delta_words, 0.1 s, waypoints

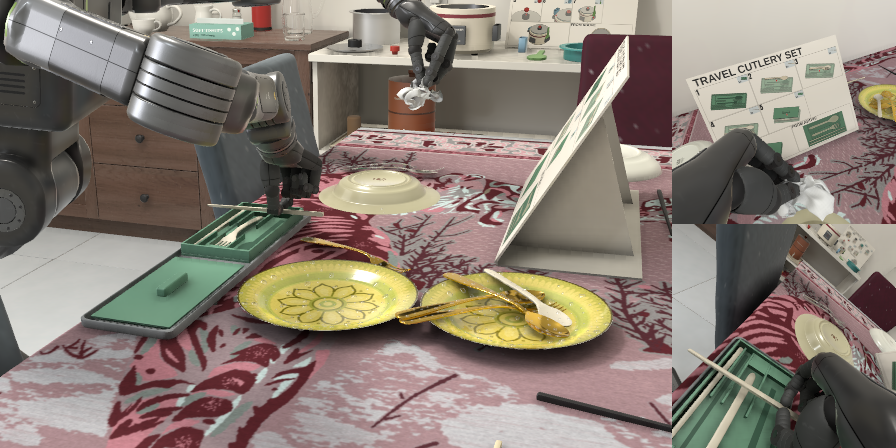R -85 419 1287, -2 100 1, 35 0 94, 0, tips 18 37 106, 19 53 108, 6 44 64, -10 41 58, -21 41 52. L 145 244 1451, -14 91 -40, -94 0 33, 0, tips 19 -41 125, 26 -52 126, 5 -44 124, -10 -43 56, -22 -42 51. Base. Camera 1197, 0 32 95, 100 1 0

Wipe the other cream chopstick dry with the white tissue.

R left 1 down 8 away 1 tipleft 1 open 1t501503499i500496498m500500500r501500500l500500500 L right 1 up 1 away 1 tipaway 0t497490496i496510496m500501499r500500500l501501500 B500500500
